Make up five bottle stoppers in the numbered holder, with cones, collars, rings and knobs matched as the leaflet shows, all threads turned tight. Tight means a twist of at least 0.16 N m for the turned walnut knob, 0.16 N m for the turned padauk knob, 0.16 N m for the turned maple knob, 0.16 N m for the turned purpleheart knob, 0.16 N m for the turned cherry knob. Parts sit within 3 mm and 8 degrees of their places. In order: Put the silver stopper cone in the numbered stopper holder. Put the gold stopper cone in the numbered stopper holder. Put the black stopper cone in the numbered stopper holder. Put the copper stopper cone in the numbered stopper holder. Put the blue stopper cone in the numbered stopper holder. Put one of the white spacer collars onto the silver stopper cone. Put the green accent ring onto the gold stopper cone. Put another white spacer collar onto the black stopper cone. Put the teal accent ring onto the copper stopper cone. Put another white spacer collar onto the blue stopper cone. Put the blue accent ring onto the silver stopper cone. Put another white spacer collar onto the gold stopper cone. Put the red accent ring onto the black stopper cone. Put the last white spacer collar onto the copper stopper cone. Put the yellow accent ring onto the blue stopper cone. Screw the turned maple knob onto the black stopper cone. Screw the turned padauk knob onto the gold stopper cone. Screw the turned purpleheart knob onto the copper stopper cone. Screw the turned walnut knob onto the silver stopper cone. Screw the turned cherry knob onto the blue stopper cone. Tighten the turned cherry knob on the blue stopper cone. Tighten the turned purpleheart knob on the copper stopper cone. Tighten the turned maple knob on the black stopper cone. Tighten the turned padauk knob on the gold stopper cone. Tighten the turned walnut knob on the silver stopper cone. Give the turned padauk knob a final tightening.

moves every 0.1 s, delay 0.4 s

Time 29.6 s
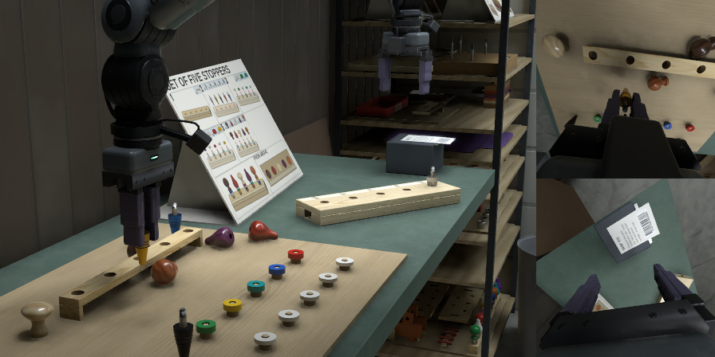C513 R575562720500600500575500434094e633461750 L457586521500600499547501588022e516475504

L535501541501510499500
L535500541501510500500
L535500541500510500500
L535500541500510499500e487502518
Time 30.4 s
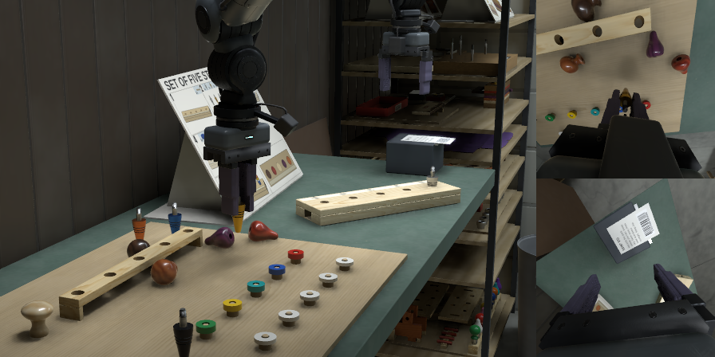C513 R575562720500600500575500434094e633461750 L490586560499600499573501568022e515475506

L534500541500510499500e483506536
L534500541501510499500e485507540
L535500541500509500500
L534499541500509500500
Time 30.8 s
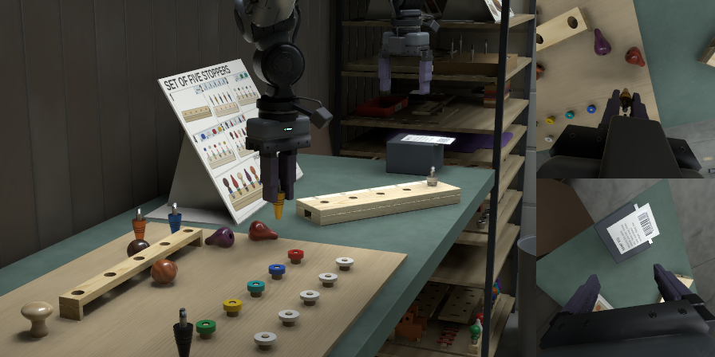C513 R575562720500600500575500434094e633461750 L504586576499600499581501558022e510477515

L534500541500510500500
L535500541500510500500e494509552
L535500541500510499500e498507555
L534500541500510499500
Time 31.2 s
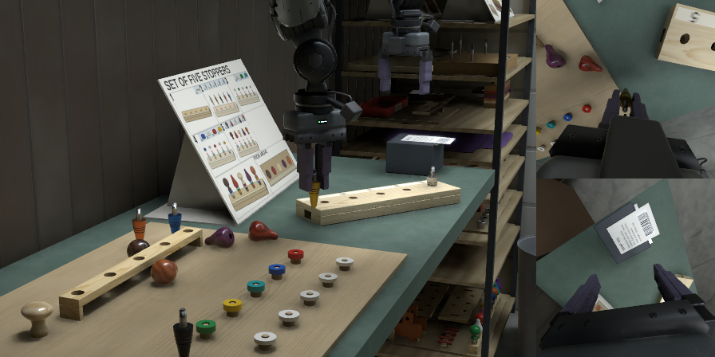C513 R575562720500600500575500434094e633461750 L519586594500600499589501546022e503480533

L534500540500509500500
L535499541500509500500
L534499541500510500500
L535500542500510500500e519498558
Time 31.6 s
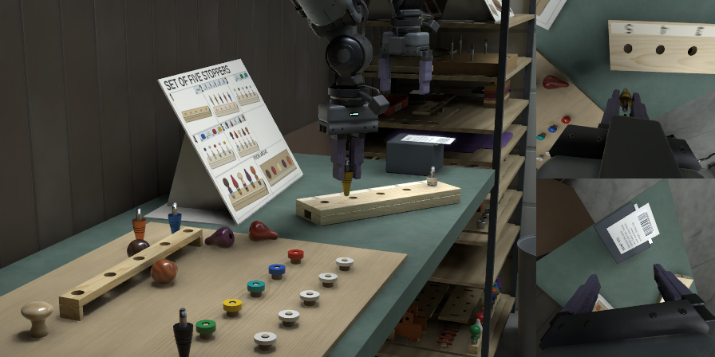C513 R575562720500600500575500434094e633461750 L535586613500600500595500532022e501484557

L534500541501509500500e522489558
L530499537501509500500
L526500531500508500500
L518506521500505500500
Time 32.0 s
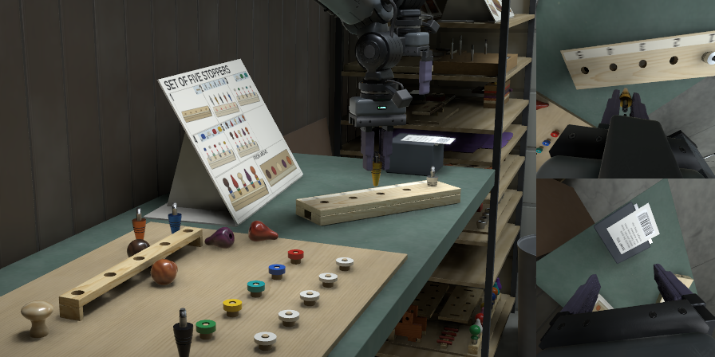C513 R575562720500600500575500434094e633461750 L550586631500600499599500517022e506489580

L510510511
L503507503500501500500
hold
hold
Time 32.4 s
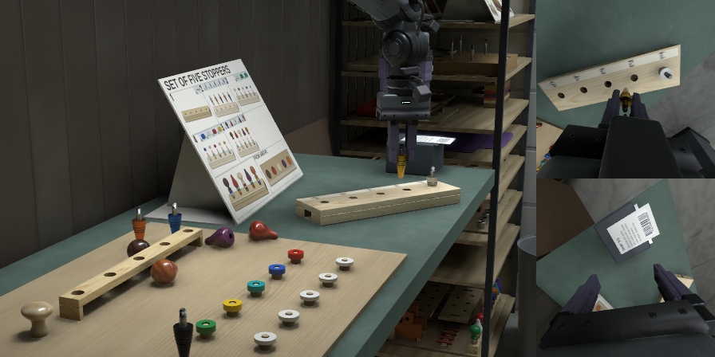C513 R575562720500600500575500434094e633461750 L564586647500600499600500504022e516487602

hold
L500508500
L500517501501500500500
L500520501
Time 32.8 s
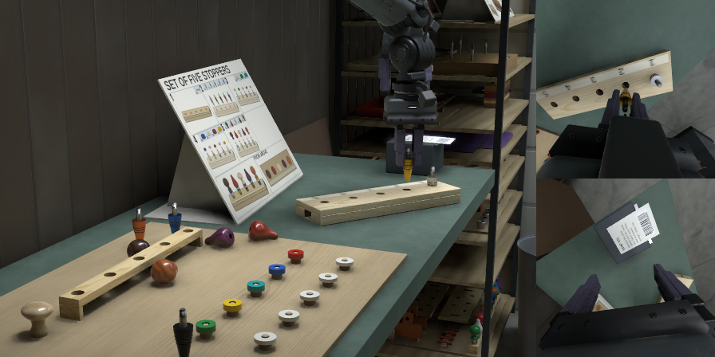C513 R575562720500600500575500434094e633461750 L567589650500600499600500501022e518489605

L500520500
L500516500e503507500
L500512499e502503501
L500506500
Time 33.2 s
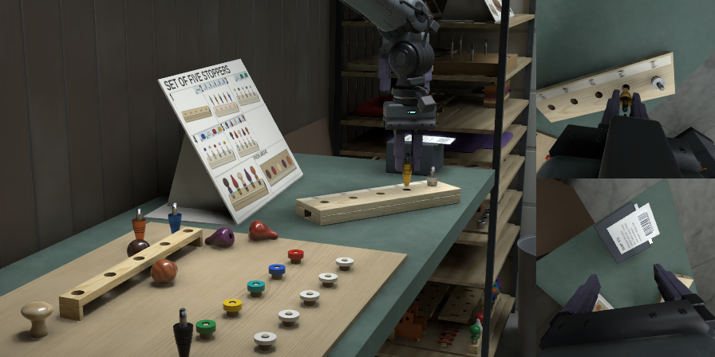C513 R575562720500600500575500434094e633461750 L567593650500600500600500501022e519492604

hold
hold
L500501500500500500512
hold
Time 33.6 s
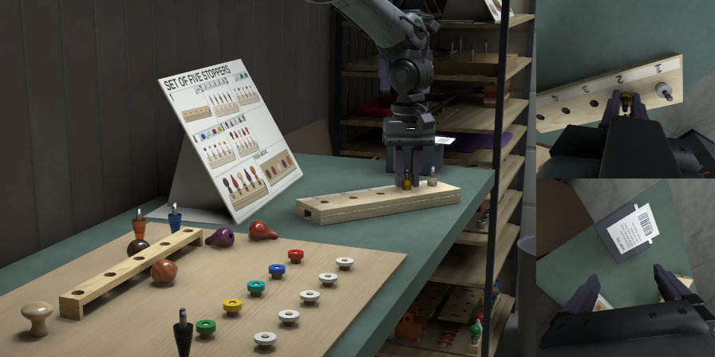C513 R575562720500600500575500434094e633461750 L567600650500600500600500501022e521495605

hold
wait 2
L500501500
hold
hold
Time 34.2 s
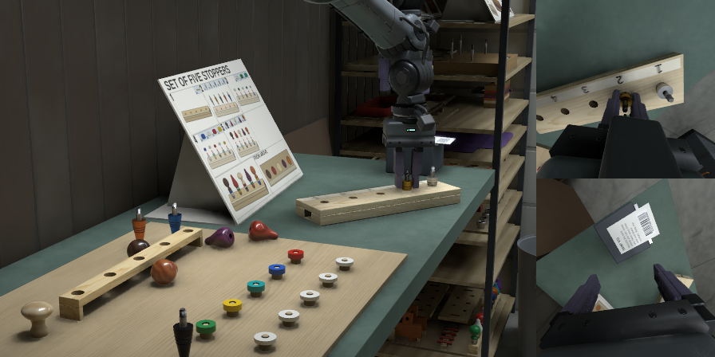C513 R575562720500600500575500434094e633461750 L567600650500600500600500501024e521495605

L500490500
L499480499
L495472492
L491469482500500500506
L484478469
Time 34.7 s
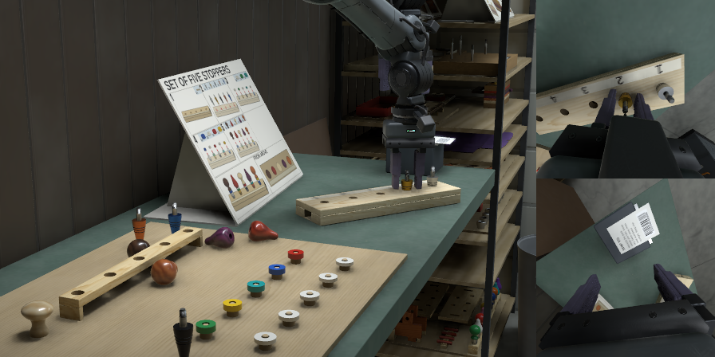C513 R575562720500600500575500434094e633461750 L567601650500600500600500501034e521495605

L478490458e475487463
L476497453e476489457
L476499453e479492454
L477500454e482492452
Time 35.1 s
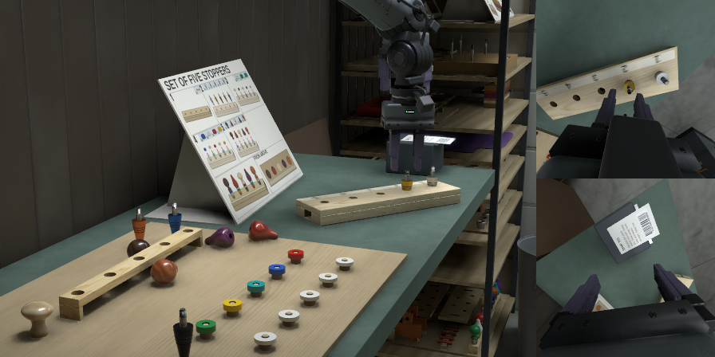C513 R575562720500600500575500434094e634461750 L565589646500600501600500501034e516489601

L477500453
L476499453
L476499453
L476499453e497488441
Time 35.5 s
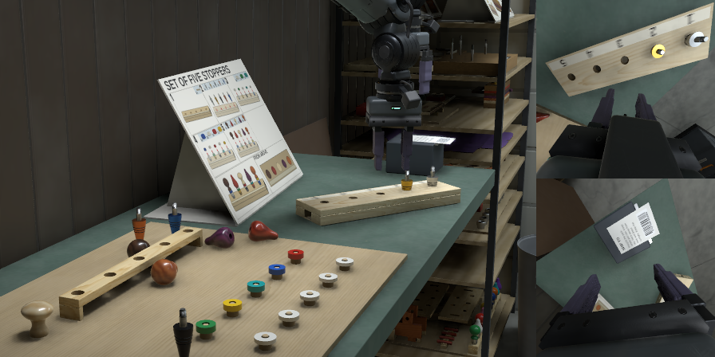C513 R575562720500600500575500434094e634461750 L554586627500600501600500501040e505484583

L477500454e502488441
L476500455e510497432
L477500453e517499428
L477500452e525500430
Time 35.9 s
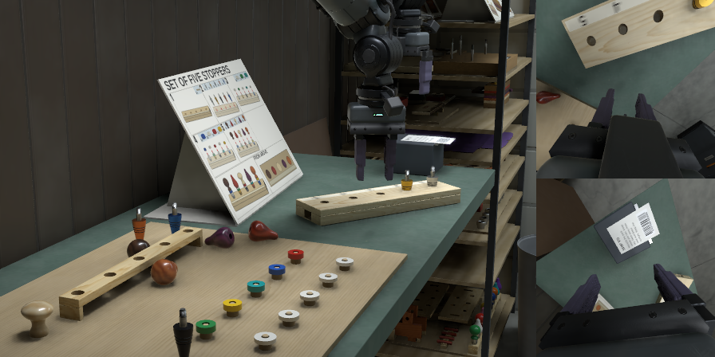C513 R575562720500600500575500434094e634461750 L542586603500600500600500501040e500479551

L476499454e529496436
L476499454e531491444
L476500454e534492450
L476500454e537496454
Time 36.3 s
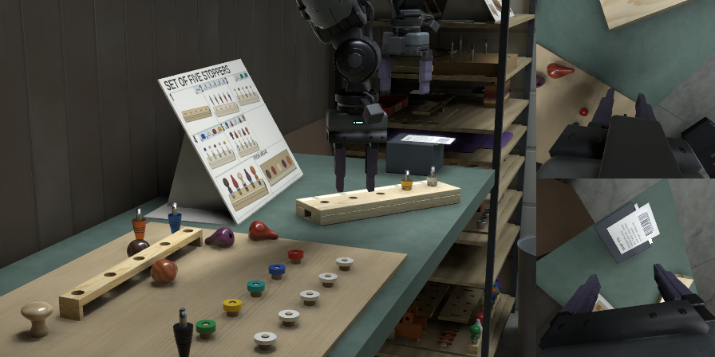C513 R575562720500600500575500434094e634461750 L533586585500600500600500501040e504478528

L477499453
L476499453
L476500454
L476500454
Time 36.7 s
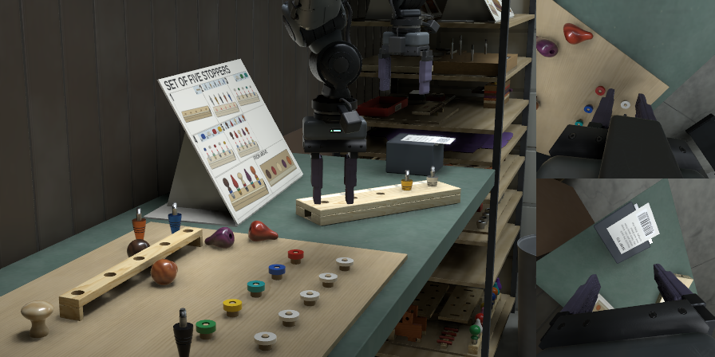C513 R575562720500600500575500434094e634461750 L522585565500600500600500501040e518475502

L476499454
L476499454
L476499454
L476499453
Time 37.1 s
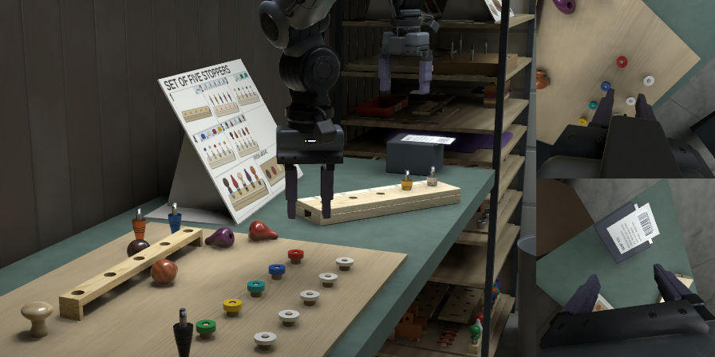C513 R575562720500600500575500434094e634461750 L512585544500600500600500501040e534473487

L476499453
L477500454
L476500454
L476499453
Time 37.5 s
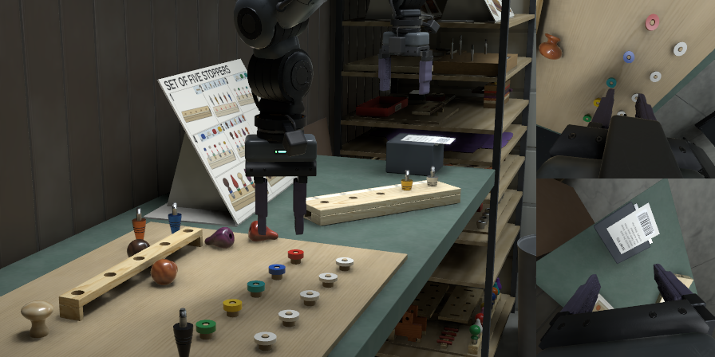C513 R575562720500600500575500434094e634461750 L501585523500600501600500501040e543472481

L476499454
L476499454
L477499455
L479500458
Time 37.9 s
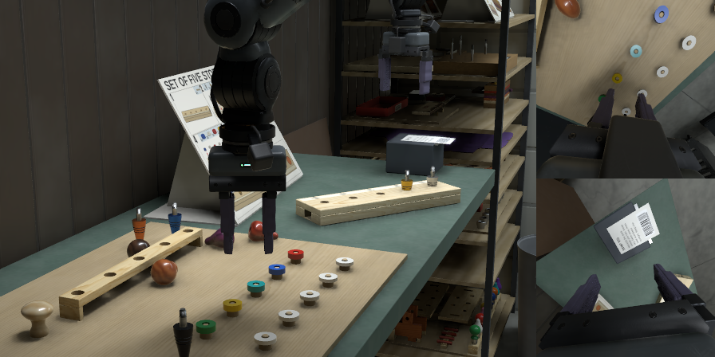C513 R575562720500600500575500434094e634461750 L490585502500600501600500501040e545471479

L482502465
L488507478e483503511
L494512489
L498508497
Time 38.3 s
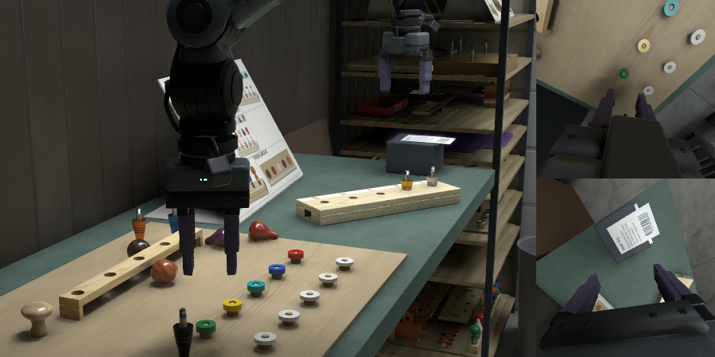C513 R575562720500600500575500434094e634461750 L479584482500600501600500501040e541472482

L501503499
hold
hold
L499508501500500499500
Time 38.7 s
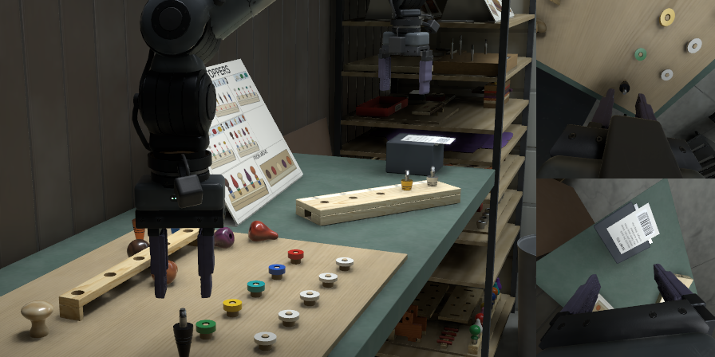C513 R575562720500600500575500434094e633461750 L474587471500600501600500501040e533474487

L499515501
L499519501
L500519500
L500517500
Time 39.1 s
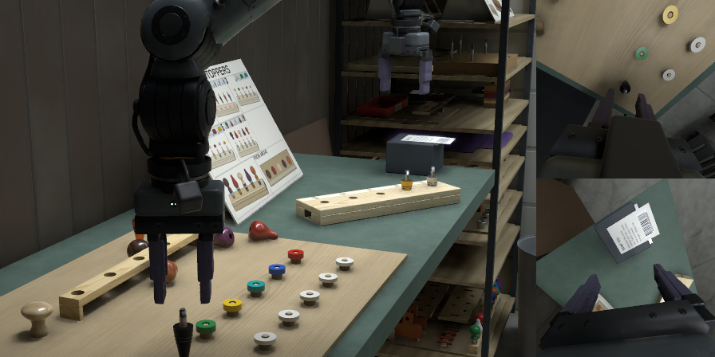C513 R575562720500600500575500434094e633461750 L474588471500600500600500501040e533474487

L500514500
L500508499
hold
hold
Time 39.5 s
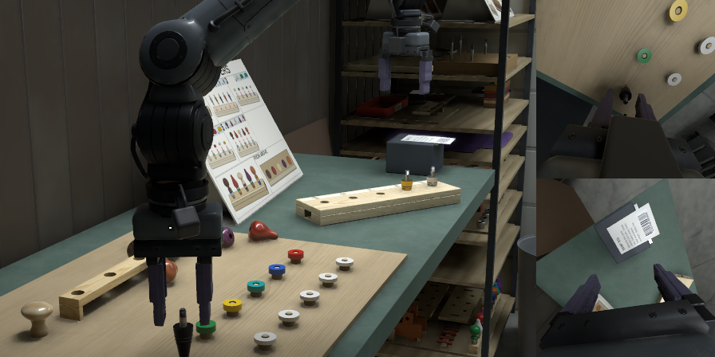C513 R575562720500600500575500434094e633461750 L473596471501600500600499501040e528479492

L500500500499500500460
hold
hold
hold
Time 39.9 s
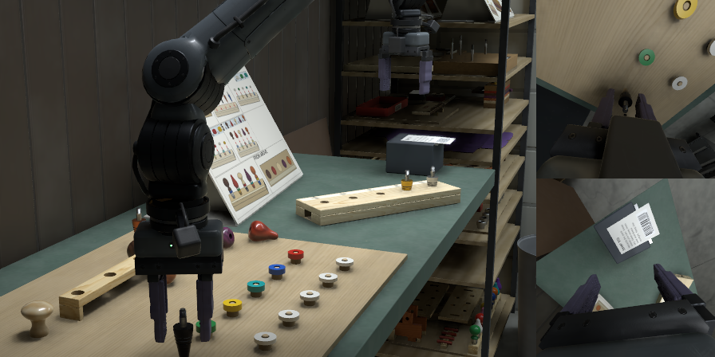C513 R575562720500600500575500434094e633461750 L473599471501600500600499501040e528480493

hold
hold
hold
hold
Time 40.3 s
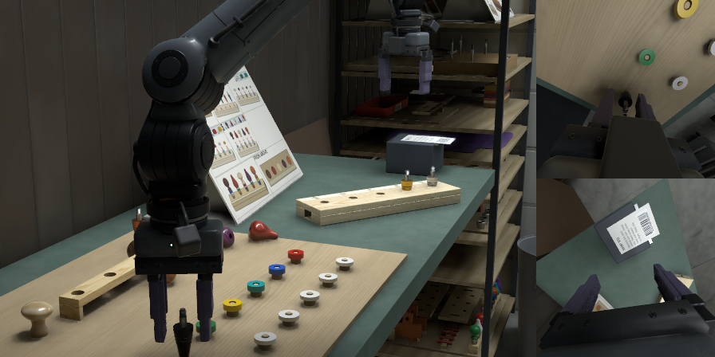C513 R575562720500600500575500434094e633461750 L473599471501600499600499501039e528480493

L500490501
L501480504
L506476514
L512478527
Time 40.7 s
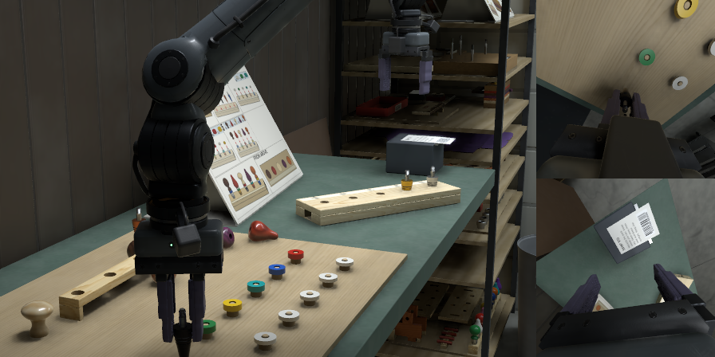C513 R575562720500600500575500434094e633461750 L473599471501600499600499501022e528480493

L518487539
L521495547
L522499550
L522499549
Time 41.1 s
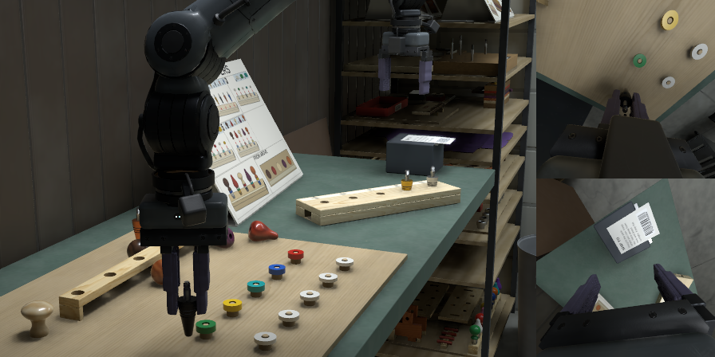C513 R575562720500600500575500434094e633461750 L475591476500600499600500501022e532476488

L523499549
L522499550
L522499550
L522499549
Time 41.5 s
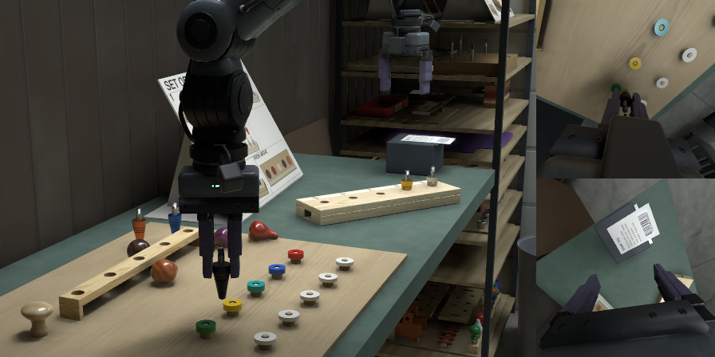C513 R575562720500600500575500434094e633461750 L485588496500600499600500501022e540472483

L522499549
L522499550
L522499550
L522499549e477505517
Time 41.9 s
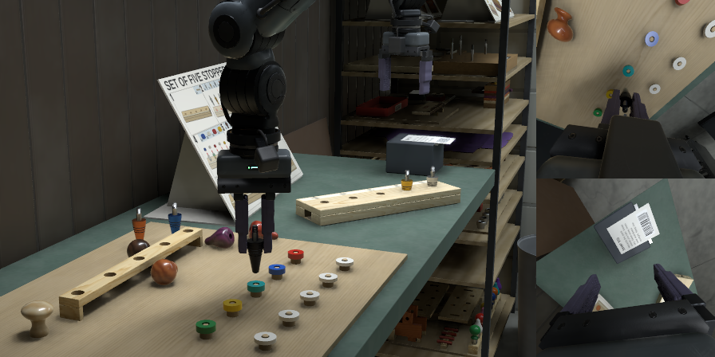C513 R575562720500600500575500434094e633461750 L495588518500600499600500501022e540472482

L522499549
L521498549
L523499549
L522499549
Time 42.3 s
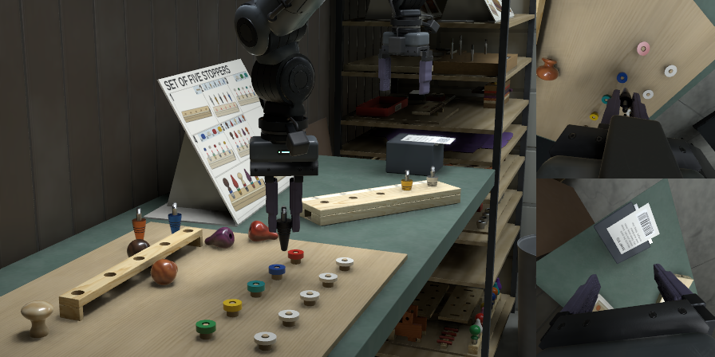C513 R575562720500600500575500434094e633461750 L505588540501600499600499501022e534474487

L522498549e469508540
L522499549
L522499550
L522499550
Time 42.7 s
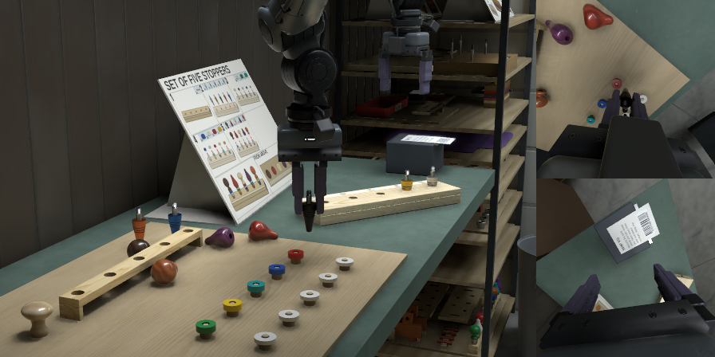C513 R575562720500600500575500434094e633461750 L515587562500600499600500501022e522478498

L522498549
L522499549e485512557
L522499549e489509560
L522498550e493507560
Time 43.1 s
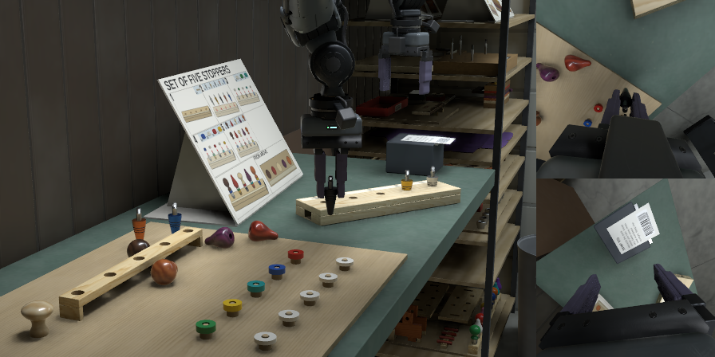C513 R575562720500600500575500434094e633461750 L525587584501600499600499501022e509483518

L522498550e497502562
L522499549e501497563
L522498549e506497560
L522498548e510493559
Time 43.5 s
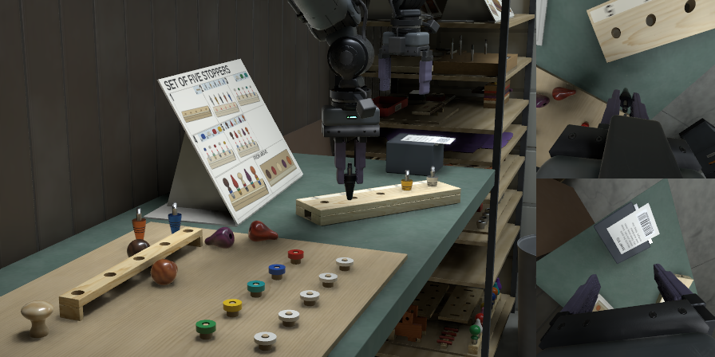C513 R575562720500600500575500434094e633461750 L535586606501600499600499501022e502488544

L520499544e513493552
L516500538e514499540
L511505526501500500500
L506509513
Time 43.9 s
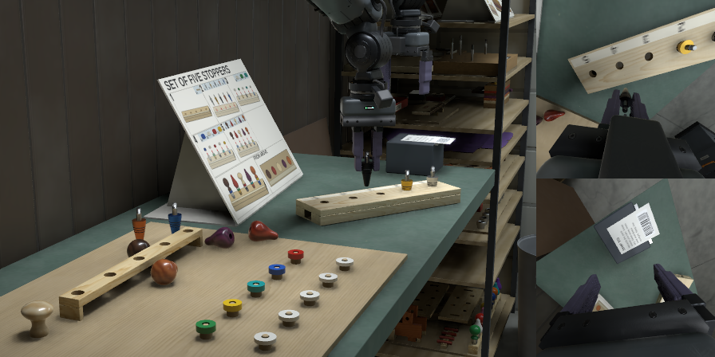C513 R575562720500600500575500434094e633461750 L545585628501600499600499501022e503488571

L502507504
hold
hold
hold
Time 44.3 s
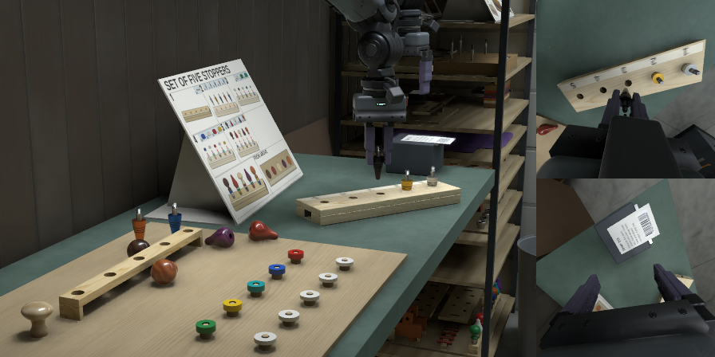C513 R575562720500600500575500434094e633461750 L551587642501600500600499501022e509488590

L502508499
L503517499500500501500
L503522499
L501522499
L500518499
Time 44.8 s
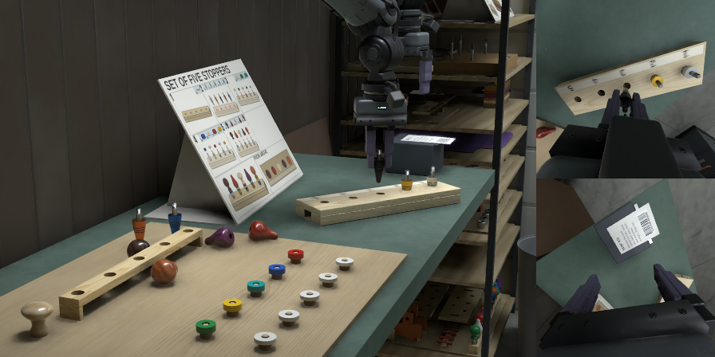C513 R575562720500600500575500434094e633461750 L552588643501600500600499501022e510489591

L500513500
L500506500
L500501500
hold
